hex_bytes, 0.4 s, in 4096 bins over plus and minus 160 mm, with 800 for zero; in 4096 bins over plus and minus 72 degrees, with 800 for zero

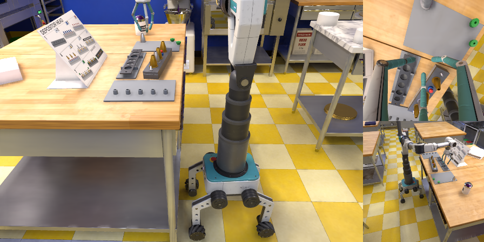R -218 397 1556, 0 100 0, 98 0 -19, 52, tips 0 -32 199, 28 16 200, -28 16 200. Base. Camera 1438, -1 56 83, 100 2 0

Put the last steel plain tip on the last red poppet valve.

C085F3818800800800B3E800800800800800800800800800800800800
